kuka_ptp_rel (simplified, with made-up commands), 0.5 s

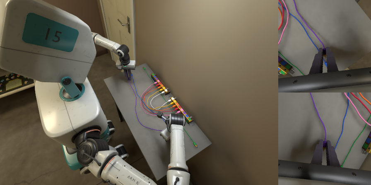R joints 114 64 -120 117 -88 74 -48, 421 -295 873, 9 2 -100, 98 15 9, 11. L joints 93 55 -95 116 -92 82 -68, 426 217 872, 7 -5 -100, -78 62 -9, 11. Torso joints 315. Base. Camera 140 -423 1693, 29 49 -82, 86 -51 0

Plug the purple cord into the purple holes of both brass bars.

R: PTP_REL {A1 -4.37, A2 -1.54, A3 3.77, A4 -7.60, A5 5.73, A6 -10.21, A7 -46.59}
R: GRIP(0.3)
L: PTP_REL {A1 -3.89, A2 -4.98, A3 4.23, A4 -11.23, A5 4.47, A6 -8.58, A7 -34.75}
L: GRIP(0.3)
SET_torso({t1 2.3})
